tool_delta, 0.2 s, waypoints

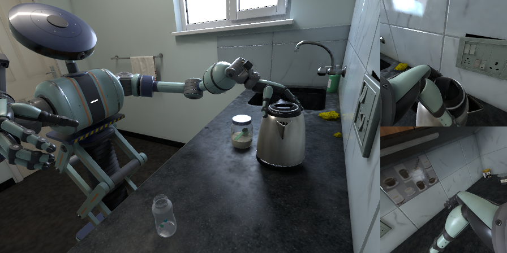R -253 151 334, 85 50 14, 17 -3 -98, 96, tips 15 -12 123, 21 106 124, 4 106 125, -13 107 122. L 283 290 651, 13 77 -63, -98 0 -20, 96, tips 19 18 120, 24 -110 123, 5 -114 123, -11 -112 118. Camera 481, -5 43 90, 99 11 0

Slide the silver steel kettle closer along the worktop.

R486500515503501498500 L498501502500500500500t499502498i499498498m500497498r500497498
